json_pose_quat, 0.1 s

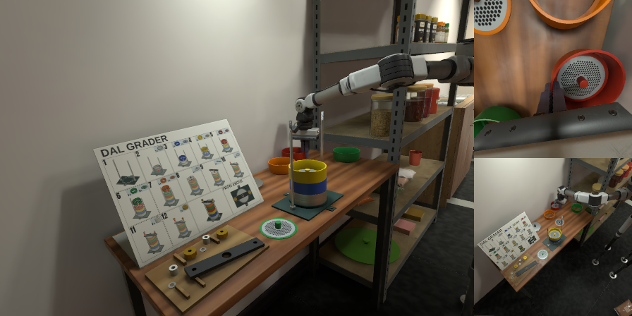R 741 309 33, 0 1 -100, 96 27 0, 3. Base. Camera 74 1286 407, 73 -62 -30, -67 -74 -9
{"arm": {"position": [0.741, 0.309, 0.033], "rotation": [0.002, -0.606, -0.795, -0.003], "gripper": 0.003}, "base": [0.000, 0.000, 0.000]}

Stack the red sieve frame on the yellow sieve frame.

{"arm": {"position": [0.739, 0.315, 0.063], "rotation": [0.001, -0.606, -0.796, -0.004], "gripper": 0.000}}
